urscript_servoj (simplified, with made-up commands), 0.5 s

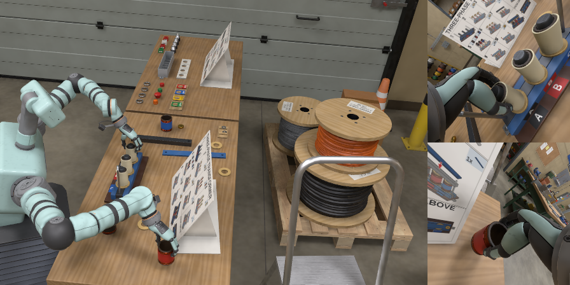R joints 129 106 -114 115 -142 95 -117, 510 -474 912, 0 0 -100, 57 -82 0, 52, tips 13 7 105, 18 71 105, 3 72 105. L joints 103 73 -70 123 99 -71 60, 511 100 927, 0 0 -100, -77 64 0, 41, tips 12 -11 104, 18 -64 105, 3 -64 105. Torso joints 124. Base. Camera 235 -1467 2085, 32 75 -58, 93 -35 6
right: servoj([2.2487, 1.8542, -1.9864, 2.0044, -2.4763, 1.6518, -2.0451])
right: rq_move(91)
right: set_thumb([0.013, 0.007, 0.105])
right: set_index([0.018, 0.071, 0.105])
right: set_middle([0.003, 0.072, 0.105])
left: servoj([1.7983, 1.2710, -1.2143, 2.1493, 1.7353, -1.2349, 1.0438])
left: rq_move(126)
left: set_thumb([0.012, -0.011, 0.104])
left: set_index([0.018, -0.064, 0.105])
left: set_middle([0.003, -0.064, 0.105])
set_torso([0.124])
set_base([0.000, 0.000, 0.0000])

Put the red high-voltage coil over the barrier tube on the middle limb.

right: servoj([2.4337, 1.6479, -2.0211, 2.1544, -2.4504, 1.9003, -1.8751])
right: rq_move(138)
right: set_thumb([0.014, 0.024, 0.103])
right: set_index([0.017, 0.060, 0.104])
right: set_middle([0.003, 0.066, 0.104])
left: servoj([1.8589, 1.3334, -1.1696, 1.9882, 1.9434, -1.3049, 0.8713])
left: rq_move(88)
left: set_thumb([0.012, -0.005, 0.104])
left: set_index([0.018, -0.072, 0.105])
left: set_middle([0.003, -0.072, 0.105])
set_torso([0.123])
set_base([0.000, 0.000, -0.0001])
